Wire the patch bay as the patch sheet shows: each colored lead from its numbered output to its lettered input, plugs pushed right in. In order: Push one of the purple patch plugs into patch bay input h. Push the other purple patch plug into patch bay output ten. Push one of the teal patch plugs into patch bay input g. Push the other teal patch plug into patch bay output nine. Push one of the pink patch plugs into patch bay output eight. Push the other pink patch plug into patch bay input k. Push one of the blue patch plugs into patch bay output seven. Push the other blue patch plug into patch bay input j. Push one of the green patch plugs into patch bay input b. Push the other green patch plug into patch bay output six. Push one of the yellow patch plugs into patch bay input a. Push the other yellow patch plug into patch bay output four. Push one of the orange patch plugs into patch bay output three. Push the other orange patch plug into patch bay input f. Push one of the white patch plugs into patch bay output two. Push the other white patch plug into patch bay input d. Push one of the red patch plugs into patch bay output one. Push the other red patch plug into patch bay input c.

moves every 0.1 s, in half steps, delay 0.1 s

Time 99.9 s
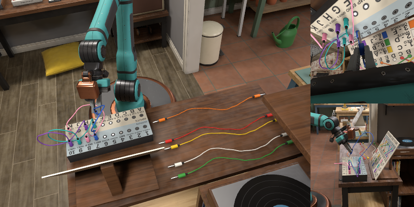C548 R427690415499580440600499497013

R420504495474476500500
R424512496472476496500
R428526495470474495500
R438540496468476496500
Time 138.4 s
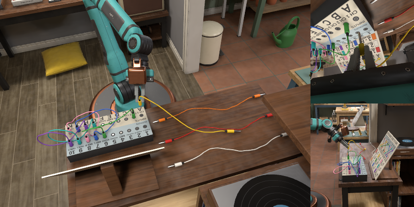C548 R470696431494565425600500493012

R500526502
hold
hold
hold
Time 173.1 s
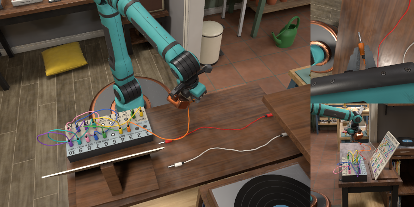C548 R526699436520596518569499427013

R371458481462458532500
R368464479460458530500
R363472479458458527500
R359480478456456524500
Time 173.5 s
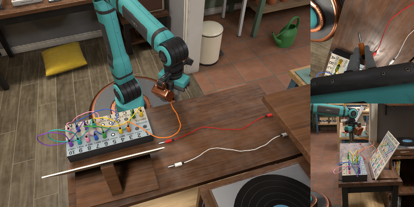C548 R503692432500600497585499448013

R353488480455456521500
R352494478456456519500
R356498480457458515500
R365500480459460511500
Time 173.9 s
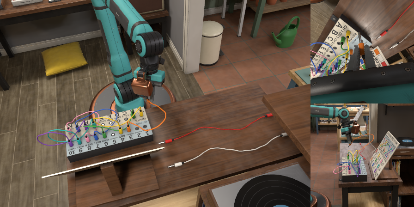C548 R477691428493595470596499473013

R381500484463464507500
R395498485467470506500
R406498488468472504500
R413500487472474502500
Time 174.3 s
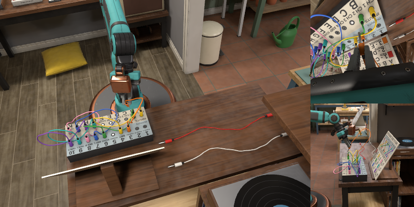C548 R454691424499585447600499497013

R420502489474476501500
R426504489476478500500
R428504489476480499500
R431512488474480498500
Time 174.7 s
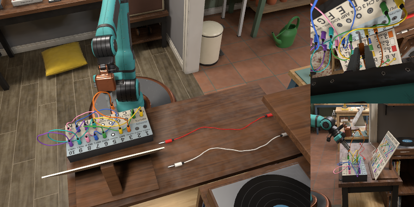C548 R441691422508576436599499512013

R433524488472480497500
R439536491472480496500
R456548494474484497500
R474552496478488497500
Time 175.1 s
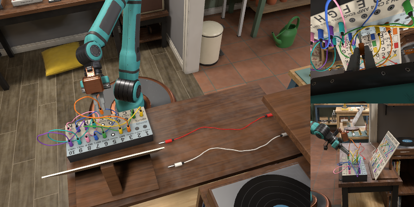C548 R431696421518566427597499523013

R490540500484494498500
hold
hold
hold
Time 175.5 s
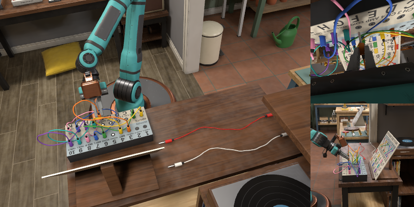C548 R429702420522559422596500527013

R500498500
hold
hold
R500498500
R502500499
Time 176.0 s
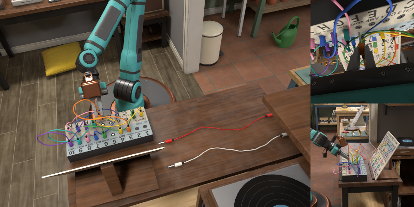C548 R429702420522559422596500527013

hold
hold
R499498502
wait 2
R498508499
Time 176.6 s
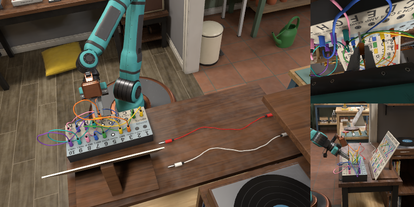C548 R429702420522559422596500527013

R498518499
R498524499
R499524502
R499524502
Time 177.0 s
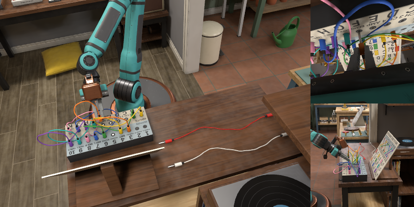C548 R429706420522559422596500527013

R499524502
R498522499
R498522499
R498526499502500501500
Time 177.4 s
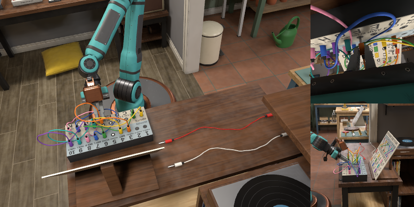C548 R429710420522558422596500527013

R500526500
R498532499
R498532499
R498522499
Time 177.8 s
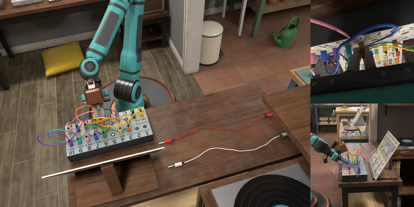C548 R429713420522558421596500527013

hold
hold
R498508499
R498498499
hold
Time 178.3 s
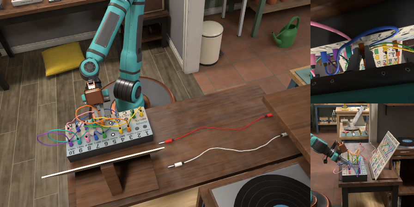C548 R429713420522557421596500527013

R498496499
hold
hold
R498496501500500500513
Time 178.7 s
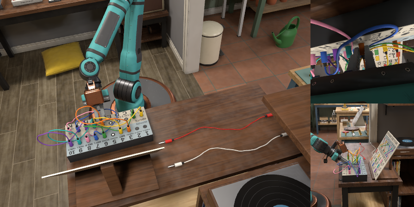C548 R429713420522559422596500527013

hold
hold
R500498500
hold
hold
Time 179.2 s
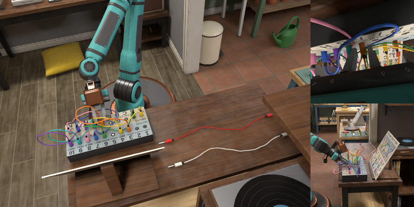C548 R429713420522559422596500527026

R493480525502498501500
R486462550504496501500
R478440577508494502500
R479432586509490505500
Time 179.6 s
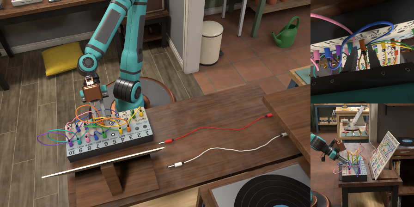C548 R427707427523560424596500529026

R493422579517482507500
R515418559524474510500
R537432521528470512500
R551454486527470513500
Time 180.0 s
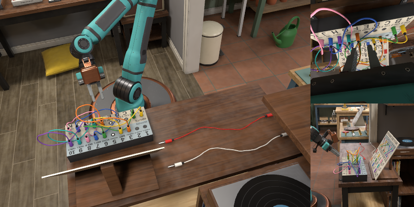C548 R428695438528569433592501539026

R559470463527472512500
R564474454527470514500
R570472450526470515500
R576472446527466517500
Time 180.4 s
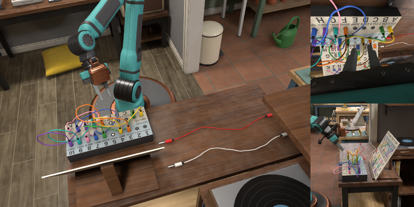C548 R438689432532581451584501555026

R581474442527464521500
R586478437527462523500
R591486434528460526500
R596496432527456529500
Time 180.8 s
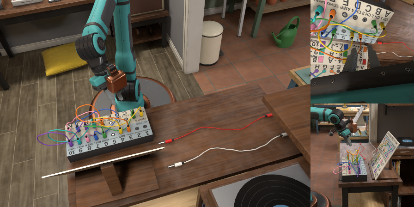C548 R452685422528592472570501572026

R599506431525454534500
R600512430524454537500
R599514432522454539500
R598516434519454540500
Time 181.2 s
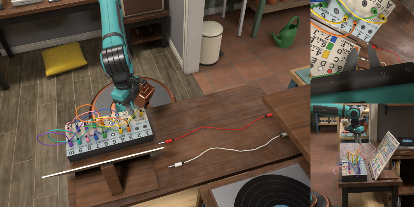C548 R471686408508600495544501590026

R597516434516454541500
R599516434513456542500
R597516435510456543500
R595516435507456544500
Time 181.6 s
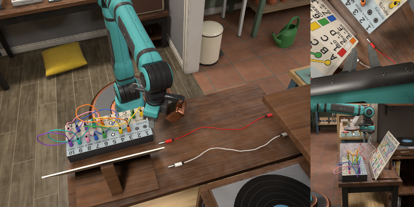C548 R487689397485599503521500598026

R593528437504456544500
R588544439500456544500
R576562448497460540500
R560574458497464534500
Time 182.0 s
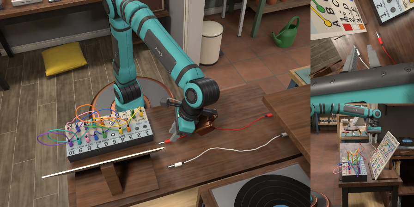C548 R505697384456590496490500599026

R543574468495470528500
R534566475495476521500
R524546484495484515500
hold
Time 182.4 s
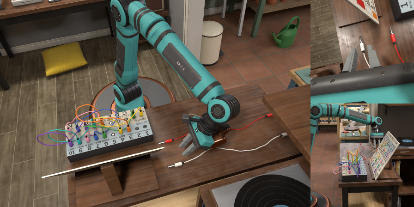C548 R512709379444582485474500597026

hold
R498498501
R498498501
hold
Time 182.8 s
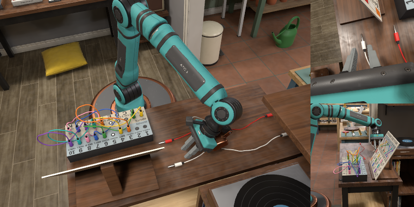C548 R513710379443581484473500596026

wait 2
R497496503
R495496503
hold
R497496503
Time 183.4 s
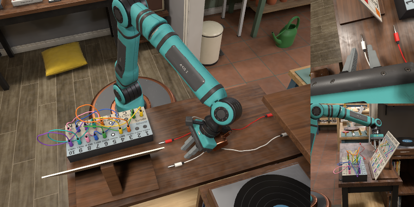C548 R512710379443581484473500596026

hold
hold
R486524498
R475552493
R469572491
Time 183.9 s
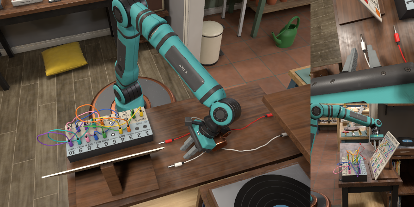C548 R511714378443581484473500596026

R475572493500498500500
R484560498
R492546500
R498524501
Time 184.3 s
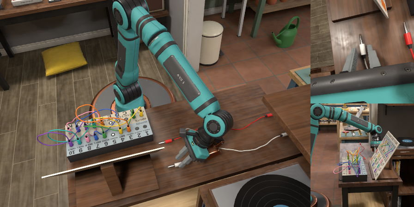C548 R507726377443581484473500596026

hold
R499500504
R497498503500500500474
hold
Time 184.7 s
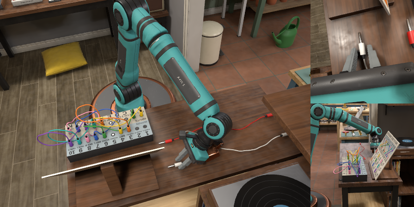C548 R507727377443581484472500596014

hold
hold
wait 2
R505468504501504498500
R509436507502510494500
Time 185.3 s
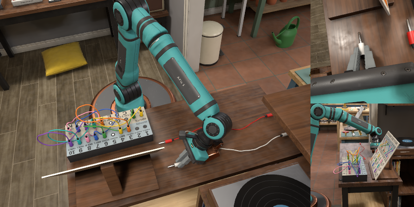C548 R507727377443581484473500596012

R510404517501520488500
R503394530503528480500
R494398546502538472500
R481410560502544466500
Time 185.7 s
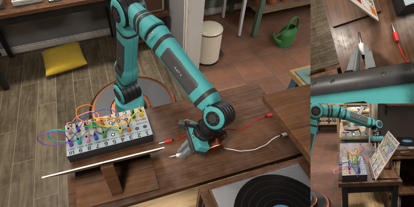C548 R509712381449586492485500599012

R472430569500548462500
R467444573500548460500
R464454573497548458500
R461458571494548458500
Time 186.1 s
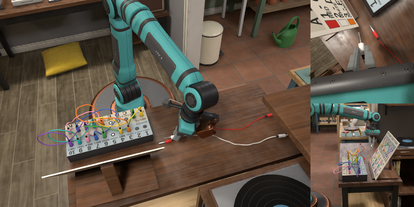C548 R503699394473596505518500598012

R459462563488548459500
R457466557485548460500
R453474548482546460500
R449478542479544461500
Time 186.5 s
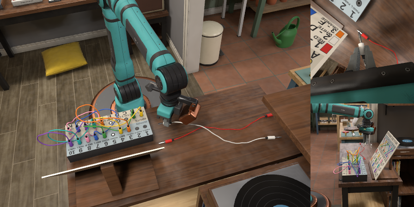C548 R496693404499600501546500589012

R445484533473544462500
R444486527471544464500
R443490524468544466500
R440494521466542468500
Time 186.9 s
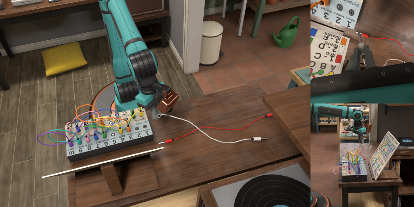C548 R487691409518597484566500575012

R439498517463542469500
R440500515461542472500
R440504514459542475500
R442510513457542477500
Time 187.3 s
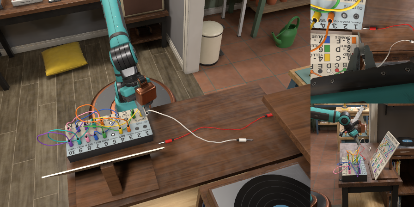C548 R475691412529584454585499552012

R445522513456540480500
R452534511456538481500
R465548509462528487500
R481552506471520491500
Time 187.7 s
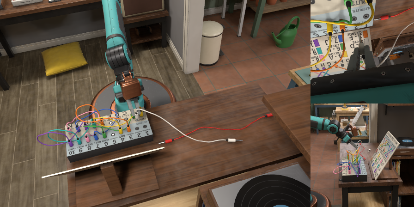C548 R467695414525567430594499533012

R495540503482510496500
hold
R500504500
hold
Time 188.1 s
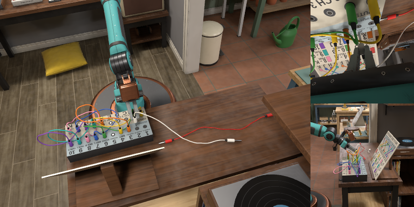C548 R466702414522559422596500527012

hold
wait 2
R502500501
hold
R502500499
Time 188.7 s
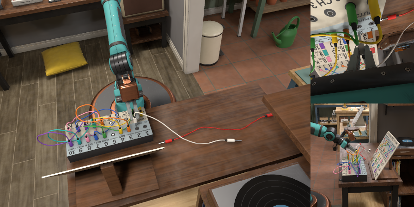C548 R466702414522559422596500527012

R502500501
hold
hold
hold
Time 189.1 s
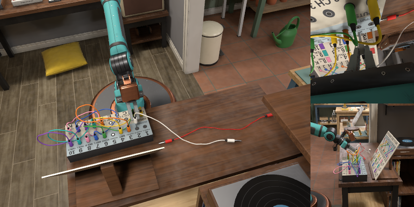C548 R466702414522559422596500527012

R500508500
R500518500
R500522500
R500518500
